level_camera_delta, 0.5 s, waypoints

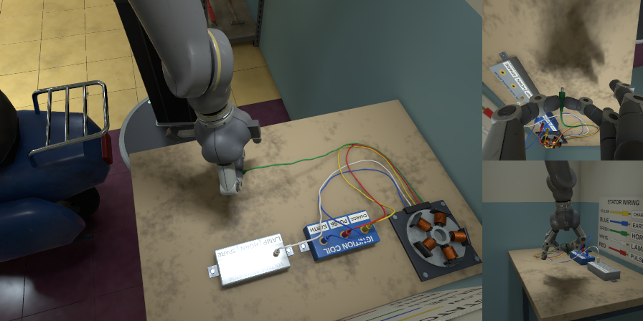R 18 553 272, 24 97 -11, 11 9 99, 4, tips 0 -16 158, 30 94 176, 0 12 161, -30 94 177. Camera 674, 4 88 48, 100 -4 0

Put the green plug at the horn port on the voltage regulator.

R508496420491519451496t500522484i500499501m500466473r500499500
